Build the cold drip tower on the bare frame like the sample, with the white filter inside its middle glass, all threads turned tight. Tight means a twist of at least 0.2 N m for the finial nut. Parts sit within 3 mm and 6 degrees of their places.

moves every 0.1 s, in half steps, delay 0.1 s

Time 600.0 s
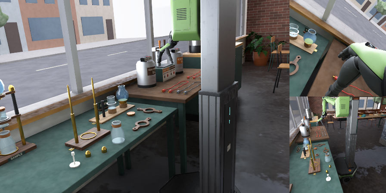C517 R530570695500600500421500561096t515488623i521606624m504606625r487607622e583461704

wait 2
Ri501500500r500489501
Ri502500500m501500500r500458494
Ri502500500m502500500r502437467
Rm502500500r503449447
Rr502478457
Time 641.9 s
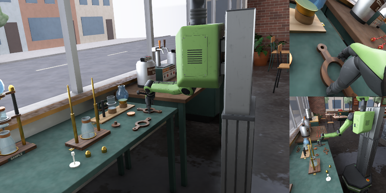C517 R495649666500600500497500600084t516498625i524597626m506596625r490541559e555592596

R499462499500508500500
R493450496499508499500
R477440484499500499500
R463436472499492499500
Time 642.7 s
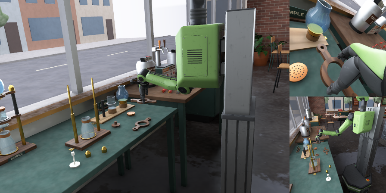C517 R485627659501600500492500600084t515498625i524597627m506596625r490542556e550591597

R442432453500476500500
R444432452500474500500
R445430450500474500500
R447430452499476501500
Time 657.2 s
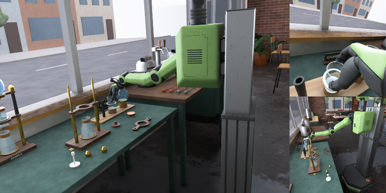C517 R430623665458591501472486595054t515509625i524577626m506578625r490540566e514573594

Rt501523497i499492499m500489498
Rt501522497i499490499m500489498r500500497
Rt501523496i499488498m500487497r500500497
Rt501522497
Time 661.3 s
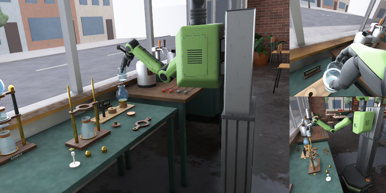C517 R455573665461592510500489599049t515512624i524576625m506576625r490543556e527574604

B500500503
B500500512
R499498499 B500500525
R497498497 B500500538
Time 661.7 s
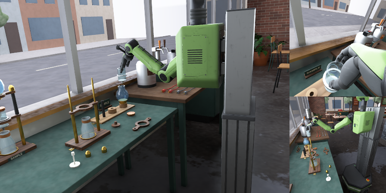C517 R451574663461592509498489599049t516512624i524576625m506576625r490543556e523574602

R496498496500500500500 B500500549
B500500558
B500500565
B500500571
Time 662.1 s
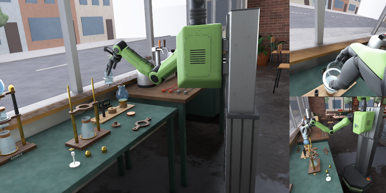C517 R429574646460592504484489598049t516512624i524576625m506576625r490543556e511573597

R500498497 B500500574
B500500575
B500500574
B500500571
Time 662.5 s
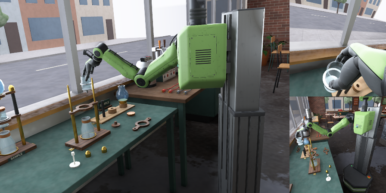C517 R399574613460592495463489592049t516512624i524576625m506576625r490543556e490574583

B500500566
B500500558
B500500548
R501498501 B500500537
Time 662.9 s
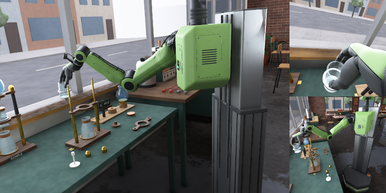C517 R379574578462592487445489583049t516512624i524576625m506576625r490543556e474574567

B500500526
R501498501 B500500513
R500498503
hold
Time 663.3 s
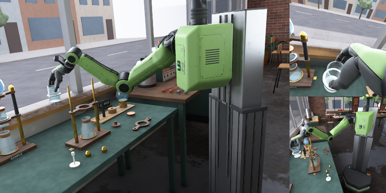C517 R373574562463592484438489578049t516512624i524576625m506576625r490543556e468574559

hold
Rt500524496i498490498m501488496
hold
R501498499
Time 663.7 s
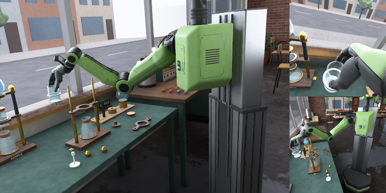C517 R373574563463592484439489578049t516512624i524576625m506576625r490543556e468573560

hold
hold
R510496501500502500500
R521496503501504501500
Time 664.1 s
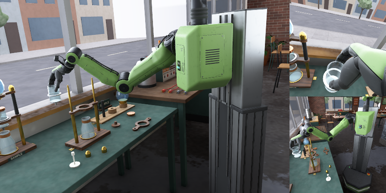C517 R373574563463592484439489578049t515512624i523576625m507576625r490543556e468573560

R534494510503506503500t502523496i499490499
R546492512501508501500
R562492512501512501500
R576492512501514501500
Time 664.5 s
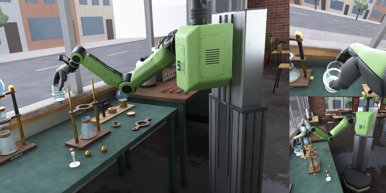C517 R382572565461591487443487581049t515512624i523576625m507576625r490543556e474577565

R588494507500516500500
R594496504500518500500
R588504501500516500500
R576512499501512499500
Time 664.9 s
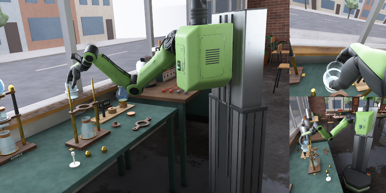C517 R398571567459591492453486587049t515512624i523576625m507576625r490543556e481581572

R547528499
R517540499499502499500
R501538499499500499500
R499526499
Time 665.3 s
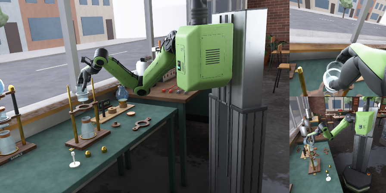C517 R409577567458591495458486590049t515512624i523576625m507576625r490543556e489584577

R501514499
Rt503524496
hold
hold
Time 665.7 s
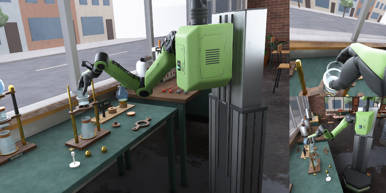C517 R409581567459591495458486589049t515512624i523576625m507576625r490543556e491585577

R499500499497502500500
R499502499496504499500
R499506499496504499500
R500510500497504500500
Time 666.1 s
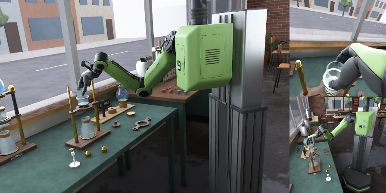C517 R409581566459591494459488590049t516512625i523576625m507576625r490543556e491585577

R500514500
R500514500499500501500
R501518499500498500500
R501522499
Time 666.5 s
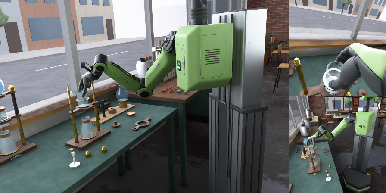C517 R409585566459591493460489591049t516512625i523576625m507576625r490543556e493587577

R501530499500496500500
R497542500
R496548502500496497500t500522496i499489498m499488498
R492548503
